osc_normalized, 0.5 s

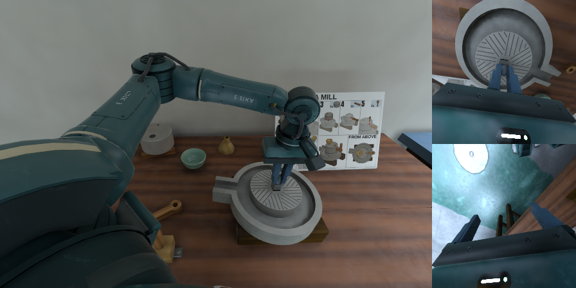R 328 -351 310, 0 0 -100, 0 100 0, 110. L 447 156 169, 0 -1 -100, -67 75 -1, 13. Base. Head 42 38. Camera 93 58 540, 58 53 -62, 68 -74 0

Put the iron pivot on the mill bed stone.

[0.000, 0.000, 0.000, 0.000, 0.000, 0.000, -1.00, 0.002, -0.001, -0.070, 0.000, 0.000, 0.000, 1.00, 0.000, 0.000, 0.000, 0.000, 0.000]
